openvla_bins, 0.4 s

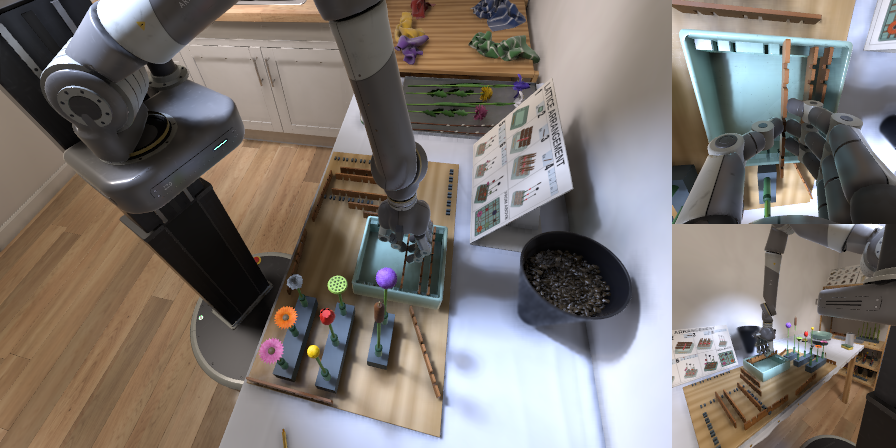R 178 55 835, 22 59 77, 94 8 -33, 0, tips 0 -13 175, 30 11 178, 0 11 178, -30 12 178. Base. Camera 835, -10 -59 -80

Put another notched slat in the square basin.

128 130 133 128 128 128 0 128 127 129 128 128 128 128 128 128 128 128 128 128 128 128
